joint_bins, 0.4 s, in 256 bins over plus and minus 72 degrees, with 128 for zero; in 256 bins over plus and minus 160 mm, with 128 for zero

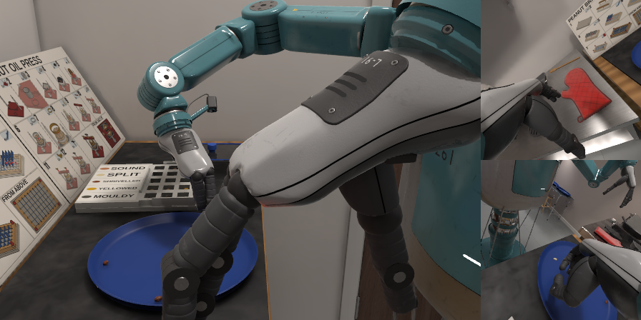R joints 104 54 -113 94 133 -64 -72, 435 -227 58, -16 -1 -99, -13 99 1, 4, tips 18 33 106, 18 61 108, 6 43 74. L joints 78 56 -41 132 66 -106 60, 446 244 236, 0 0 -100, -100 0 0, 96, tips 15 12 123, 21 -106 124, 4 -106 125. Torso joints 280. Base. Camera 517 422 391, -20 -92 -35, -98 21 0

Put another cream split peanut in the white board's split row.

120 113 129 129 124 135 129 11 128 128 128 128 128 128 128 128 128 127 128 128 128 127 129 128 255 128 128 128 128 128 128 128 128 128 130 128 128 128
